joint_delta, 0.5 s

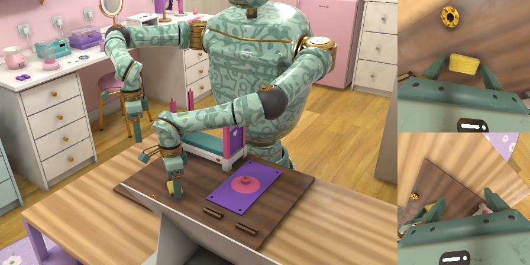R joints 110 38 -99 98 -116 101 -111, 525 -162 905, 0 0 -100, -64 -76 0, 92. L joints 96 5 -102 65 116 -92 52, 568 25 790, 0 1 -100, -59 -80 -1, 82. Torso joints 228. Base. Camera 1234 686 1501, -67 -56 -49, -61 79 -5

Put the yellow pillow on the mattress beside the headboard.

L499501500502497503500466 B500500500
